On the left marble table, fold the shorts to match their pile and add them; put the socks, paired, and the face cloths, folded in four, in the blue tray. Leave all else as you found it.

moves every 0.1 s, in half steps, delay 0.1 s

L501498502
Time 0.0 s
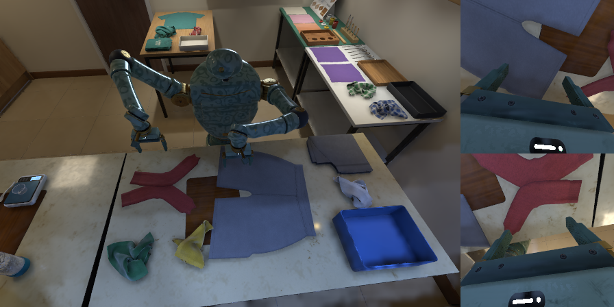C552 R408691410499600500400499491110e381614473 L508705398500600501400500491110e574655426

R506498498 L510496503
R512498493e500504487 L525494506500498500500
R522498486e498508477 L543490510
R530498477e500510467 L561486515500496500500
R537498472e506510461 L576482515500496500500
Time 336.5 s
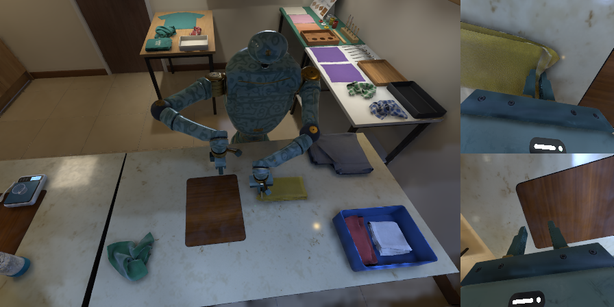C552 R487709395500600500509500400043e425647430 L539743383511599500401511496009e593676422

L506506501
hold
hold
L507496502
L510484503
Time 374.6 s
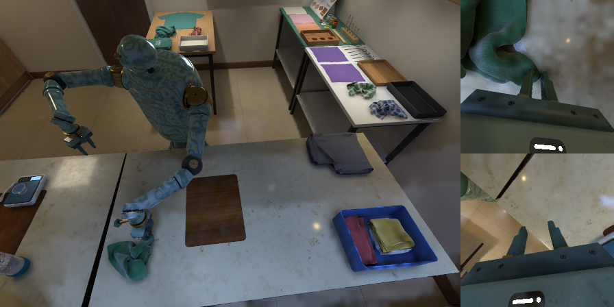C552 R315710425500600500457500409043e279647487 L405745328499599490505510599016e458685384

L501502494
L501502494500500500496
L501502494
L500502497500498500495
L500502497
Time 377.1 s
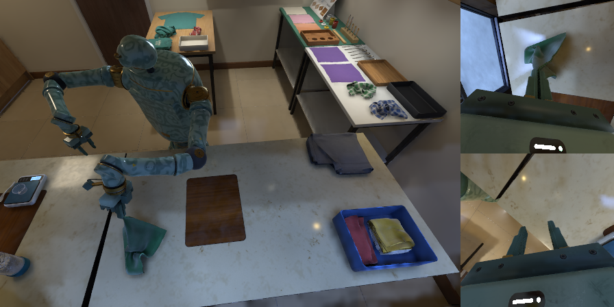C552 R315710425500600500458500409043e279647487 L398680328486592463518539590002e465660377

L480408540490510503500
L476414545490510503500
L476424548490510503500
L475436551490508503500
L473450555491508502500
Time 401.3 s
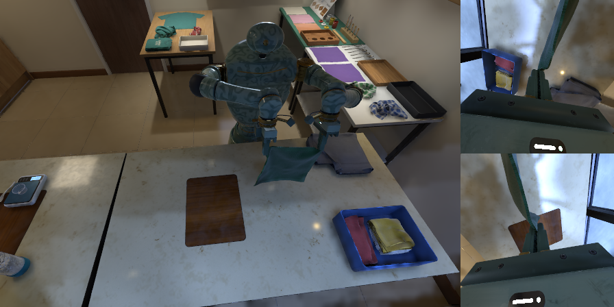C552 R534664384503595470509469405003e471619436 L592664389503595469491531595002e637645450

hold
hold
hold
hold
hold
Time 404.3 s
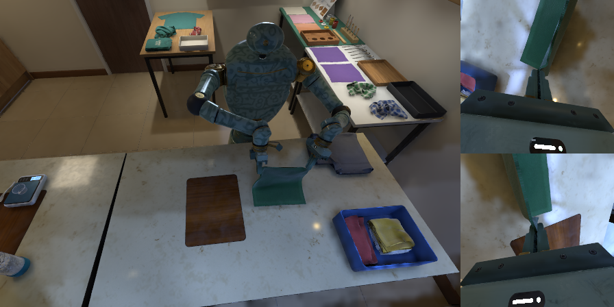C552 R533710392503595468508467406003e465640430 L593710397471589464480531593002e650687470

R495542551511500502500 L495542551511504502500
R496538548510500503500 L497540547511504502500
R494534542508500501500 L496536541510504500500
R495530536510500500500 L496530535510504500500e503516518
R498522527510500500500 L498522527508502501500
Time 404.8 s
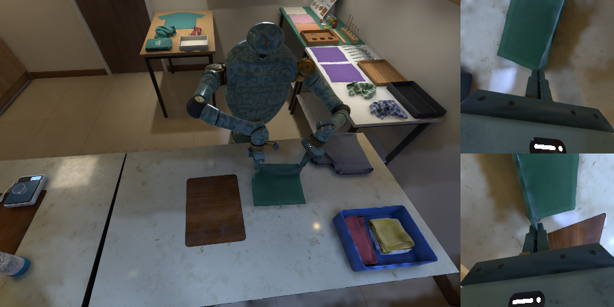C552 R532720403502597476509476403003e464644430 L592720409469591474483522596002e653691476

R499514518 L497514520506502501500
R498508511503500500500 L498508511
R498502504503500500500
hold
hold
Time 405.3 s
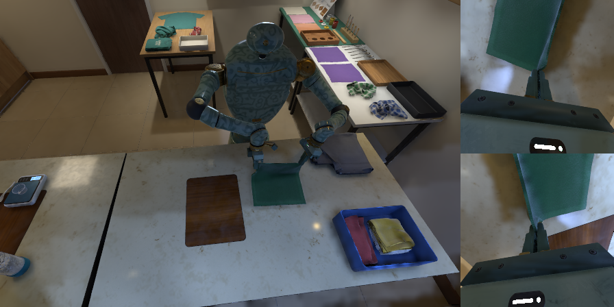C552 R531722406502598479509479403003e464645430 L591722411469592476484520597002e653692478

hold
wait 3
B501500500
B504500500
B508500499
B512500498
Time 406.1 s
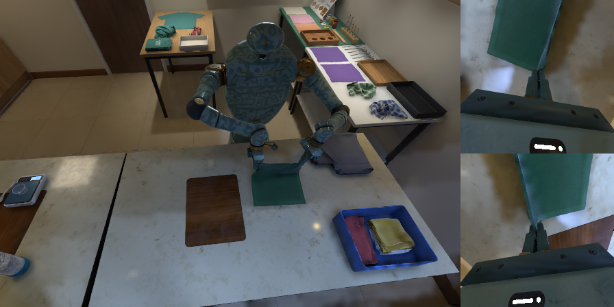C552 R531722405502598479509479403003e464645429 L591722410469592476484520597002e653692477

B516499498
B519499498
B520499498
B521499497
B522499497
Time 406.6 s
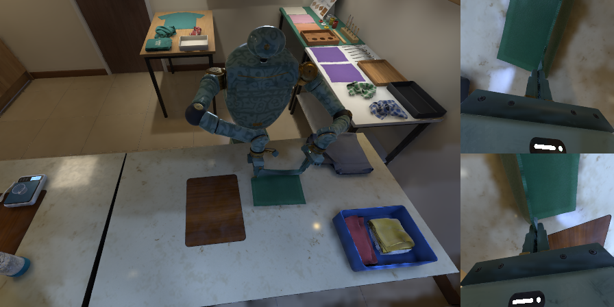C552 R531722394502598479508479402003e464645419 L591722399468592476485520597002e653692465

B521500498
B518500498
B515500498
B512499499
B509499499
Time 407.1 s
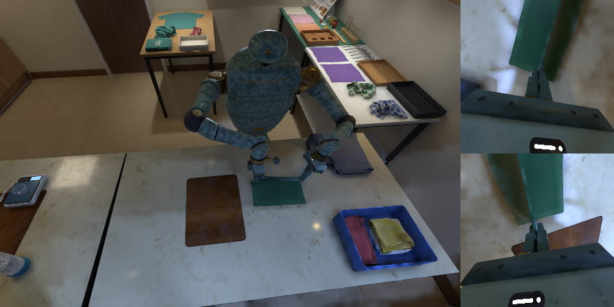C552 R531722385501598479507479402003e464645410 L591722390468592477486520597002e653692455

hold
hold
hold
hold
hold
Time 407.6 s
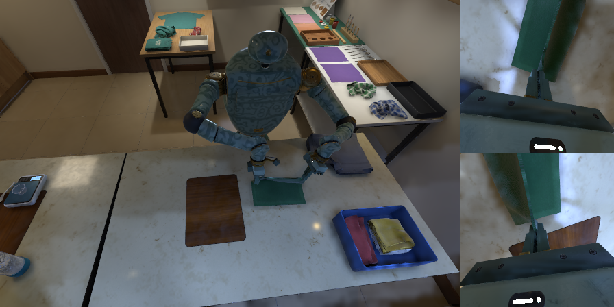C552 R530722384501598479507479402003e464645409 L590722389468592477486520597002e653692454

hold
hold
hold
hold
hold
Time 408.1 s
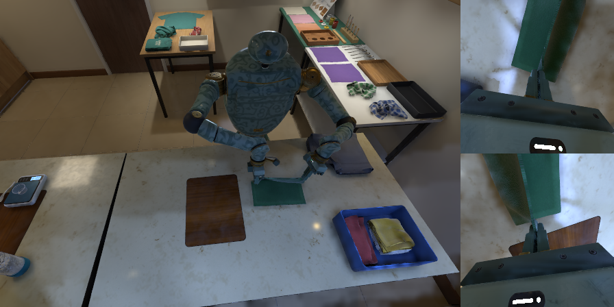C552 R530722384501598479507479402003e464645409 L590722389468592477486520597002e653692454

R501502494503500500500 L501500494503498498500
R500504487507500500500 L499504486509498496500
R499510478511498502500 L498510477514496495500
R498512474514498502500 L498514474517494492500
R498516471517498502500 L500516470520492490500
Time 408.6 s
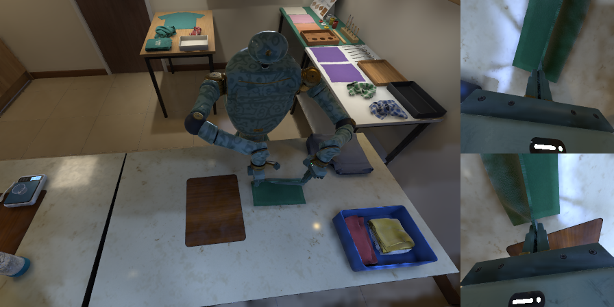C552 R530724381501599486508486401003e465646409 L590724385472594483484513598002e651691450

R498518471518498501500 L500516470523492490500
R498520471518500501500 L500518470523490490500
R501520474517500502500 L500520473522486489500
R500520477516500501500 L499520476519484488500
R499522478516500501500 L500522477519484488500
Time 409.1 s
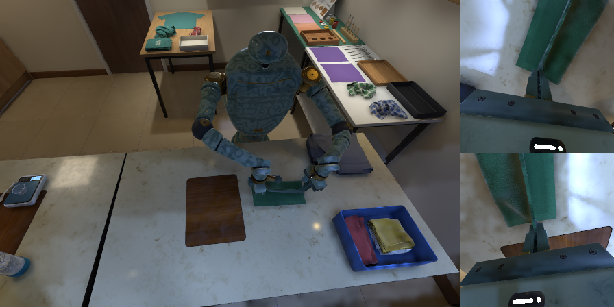C552 R530730372500600504509504400003e473654408 L590730376483598502473493596002e638686436

R498526481517500502500 L500524480520484490500
R500526483515500504500 L500526480518484491500
R501526484514500502500 L500528483516486491500
R500528487511500502500 L500528487512486493500
R498524491508500501500 L502522489508488494500
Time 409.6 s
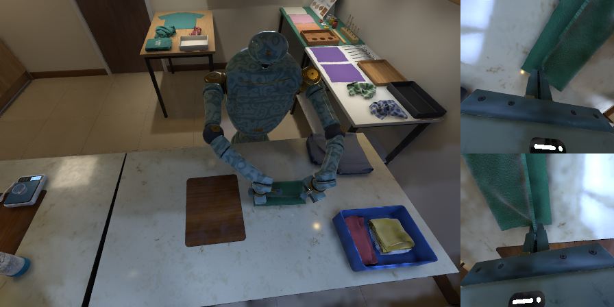C552 R530737368498598517509517402003e482661408 L590737371489598515461482590002e627683429

R501516494506500501500 L501516492506492495500
R500508497 L500508497503496498500
hold
hold
hold
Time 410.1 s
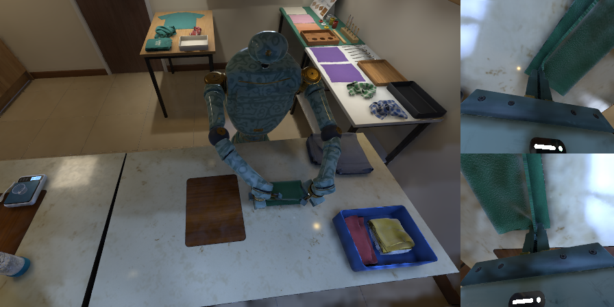C552 R530740367498598521509521403003e487666409 L590740370491598519456479587002e622682427

R496498501 L500498500
R491496502500500500507 L500498500500498500510
R494498499 L502498496500498500508
R499500496500500500515 L504500492500500500508
R501500492 L504500492
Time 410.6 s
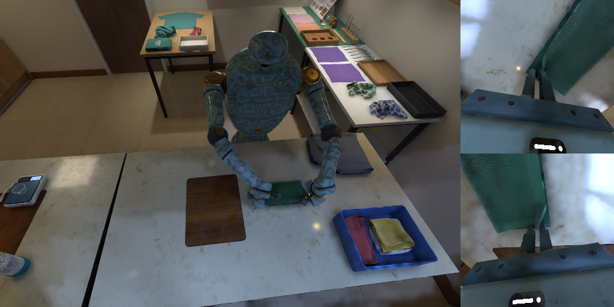C552 R529740366498598521509521403020e487666409 L591740369491598519455479587012e621682426

R500500490500500500510 L504500492500500500518
R501500492 L504500492
R501500492 L504500492
hold
R502498499 L502498499
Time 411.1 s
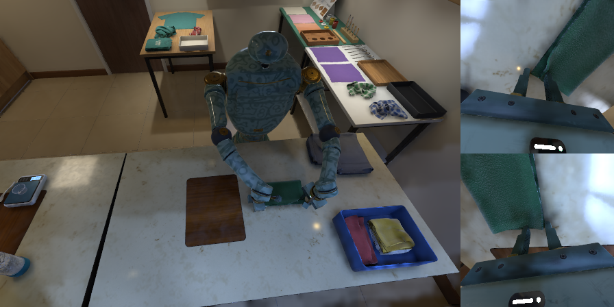C552 R529740364498598521509521403030e490667409 L592740367490598519455479587030e619681425

R500498500
hold
hold
R494484502497500500500 L498484504499498498500
R488466504497500500503 L496470508498494497500
R479448508494500499500 L493456510495488496500
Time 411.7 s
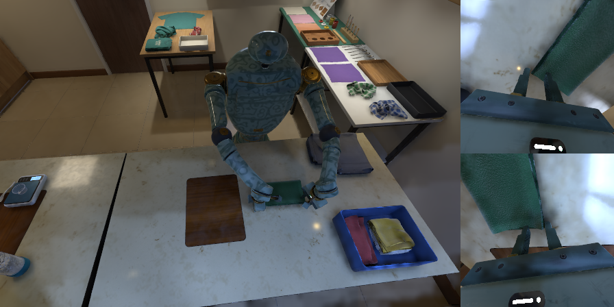C552 R528738364498598520509520402030e487664408 L592738367491598518454480587030e621680426

R470440513492500499500e428446491 L487452512494484495503
R454440519492500499500 L478460514494476492500
R442446526494500499504 L469474518493470490500
R431454531494500499500 L456484518491468492500
R423458537494500499500 L446488518490468490503
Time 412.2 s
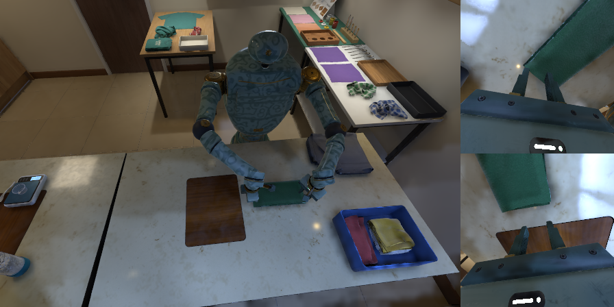C552 R518724368499599513509513401037e464651409 L586729371495599510436489576033e626679427

R420464543496500501500 L436488518492468489500
R419468545497500500504 L429490515493466490500
R427472542496500498500 L428494514491466492500
R436476541494500499500 L428498511491466492504
R446478541496500501500 L427500509495466494500
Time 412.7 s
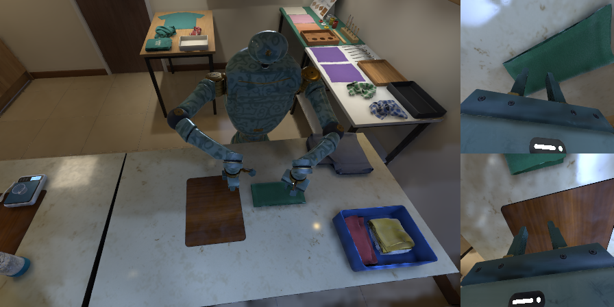C552 R498715379500600507509507401041e440645419 L568727375503600501416502554040e618676423

R450480543496500501500 L424502509498464497500
R456482541 L423506507498464497500
R460484540497500500503 L421510504498464497503
R465486534496500501500 L420512503498464497500
R469490528496500501500 L422516503498466497500
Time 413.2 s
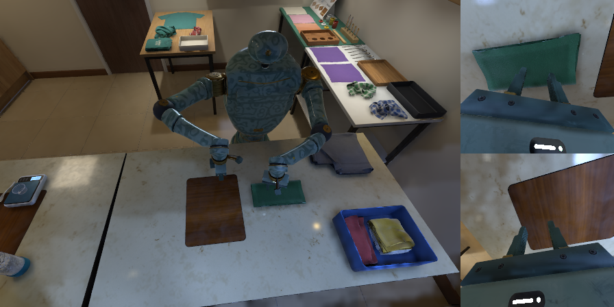C552 R487711389500600503509503400044e429643428 L550729376507600500404506526043e603674421

R478496521497500500500 L433526500496470495500
R485498514 L444534499496474495500
R492498509 L459536498498480497500
R496498505 L472530499498486497500
L487518500
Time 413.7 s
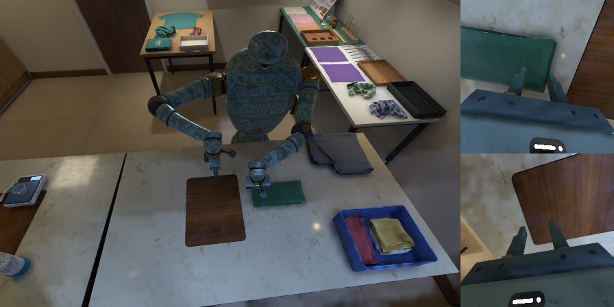C552 R481709394500600500509500400044e422644434 L532737376511599501401511498043e578674424

L496506501498498501500
hold
hold
hold
L500514500
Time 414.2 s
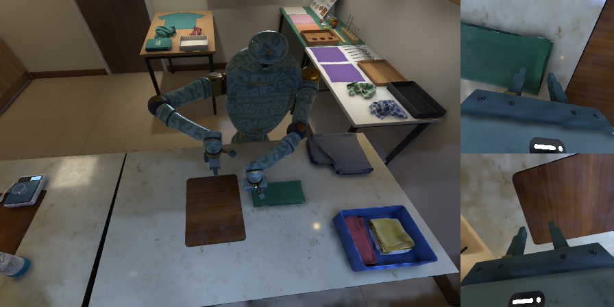C552 R481709394500600500509500400044e422644434 L531738376511599501401511496043e578674425

L500528500
L500526500
L500516500500500500494
L501508502
L504502502500500500490
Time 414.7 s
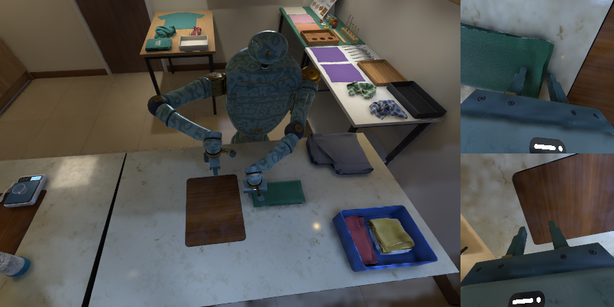C552 R481709394500600500509500400044e422644434 L531744376511599501401511496037e575676426

hold
L506500501500500500492
hold
L506500501500500500494
hold
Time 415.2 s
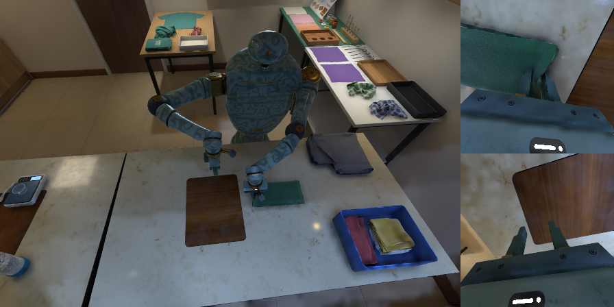C552 R481709394500600500509500400044e422644434 L532744376511599501401512496017e577677426

L504500502500500500494
L506500501
L506502501500500500496
L506500501
L504500502
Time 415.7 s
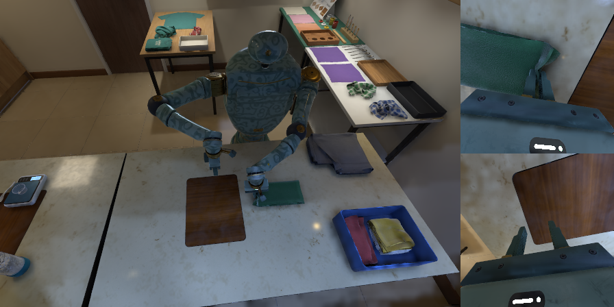C552 R481709394500600500509500400044e422644434 L533744376512599501401512496008e578677425

L504500502
L504502502
hold
L503500500
hold
hold
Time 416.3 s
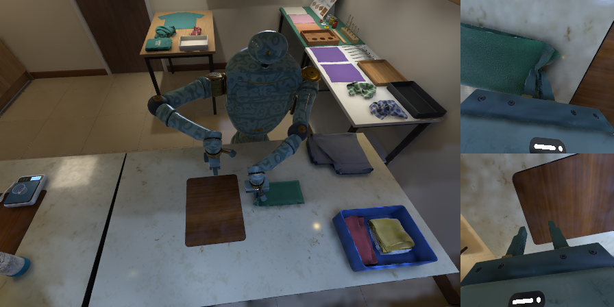C552 R481709394500600500509500400044e422644434 L534744376512599501401512496008e580677425

hold
L503492500
L506480501498500501500
L508468501
L512462503
L520456503500500503500
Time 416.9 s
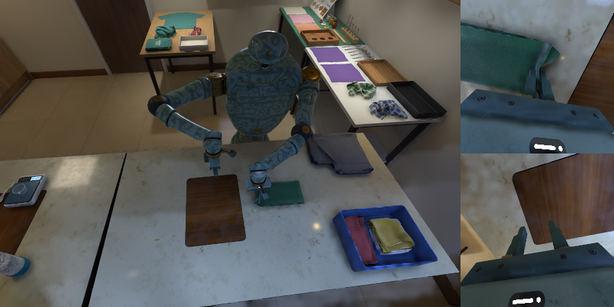C552 R481709394500600500509500400044e422644434 L536738377511599500401511496008e585676423

L525454504501500504500
L532456506502498506500
L536458505500498507500
L541464504500498507500
L542470506502500509500
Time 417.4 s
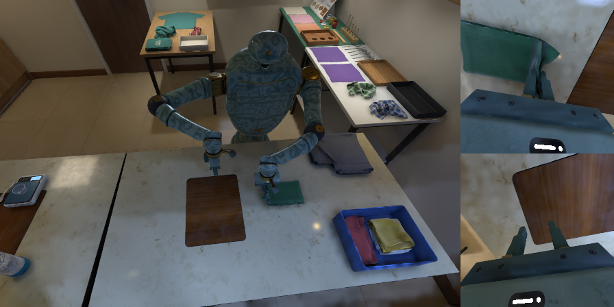C552 R481709394500600500509500400044e422644434 L544728377506600500400506496008e597673421

L544474505500500510500
L548476504498498511500
L549480506500498513500
L549486506500500513500
L549496506501500514500
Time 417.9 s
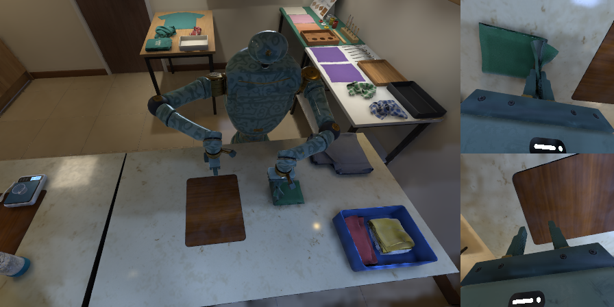C552 R481709394500600500509500400044e422644434 L557721378494600499400494495008e618673423

L549502506500498517500
L549508506500498520500
L549514506500500520500e556536535
Re500494500 L546518505499500518500
L544520505497500520500
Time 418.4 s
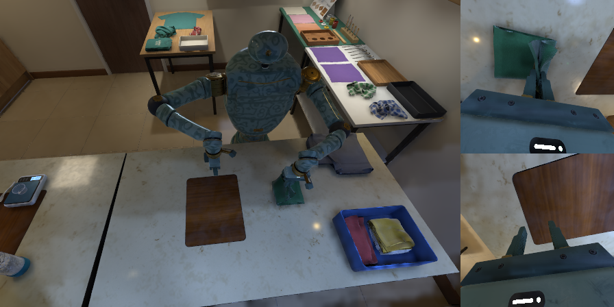C552 R481709394500600500509500400044e422644434 L569723380479598499402479494008e631679429

L544522505498498521500
L542526506500498523500
L539532506500500523500
L535534504498500521500
L530532503498498521500
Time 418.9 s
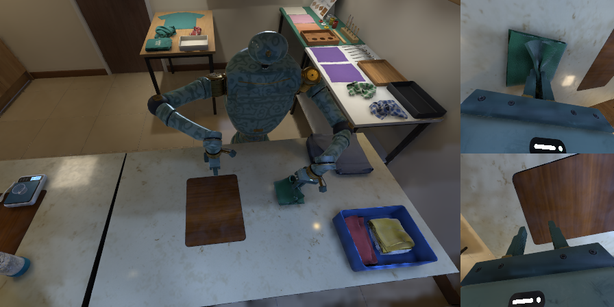C552 R481709394500600500509500400044e422643434 L581732381458591497409458494008e644689442

L524530505497498520500
L517526502499500516500
L511520502498500511500
L506510501
hold
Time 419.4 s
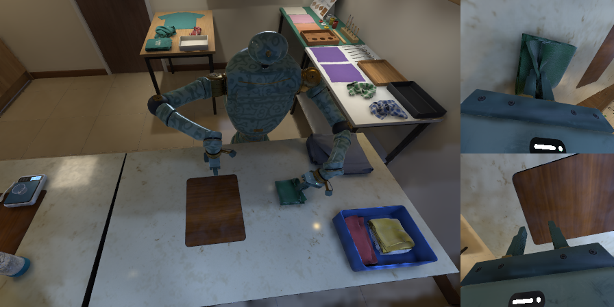C552 R481709394500600500509500400044e422643434 L585738381447585496415447494008e647694447

hold
hold
L504496502502500499509
L510494503502500496521
L515494504500502490500
L517496502501502484510
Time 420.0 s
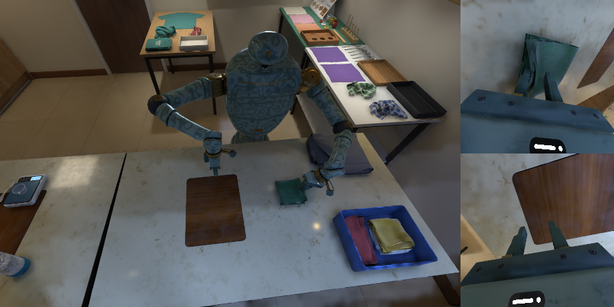C552 R481709394500600500509500400044e422643434 L587737381450587497413450494029e647693447

L518498501502500479500
L518498501500498477508
L517498502502500479500
L515498504503500480500
L511496502502500483500
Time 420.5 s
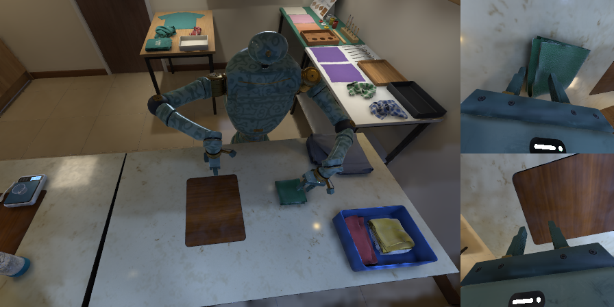C552 R481709394500600500509500400044e423643434 L592737382468595498406468493047e647688444

L507496502501500484500
L504496502
hold
hold
hold
L490488500501500494500
